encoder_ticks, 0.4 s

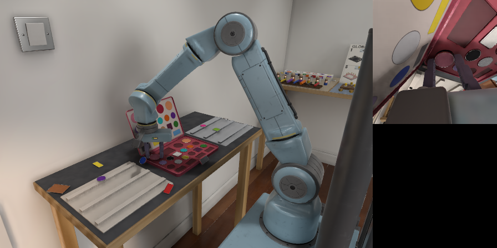R joints -6 24 14 109 -22 56 59, 499 136 24, 0 0 -100, -76 -65 0, 35. Torso joints 319. Camera -72 631 441, 59 -71 -38, -77 -63 -1
1978,2319,2210,3291,1794,2686,2715,35,319

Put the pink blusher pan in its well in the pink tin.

1978,2322,2209,3292,1795,2680,2717,39,319
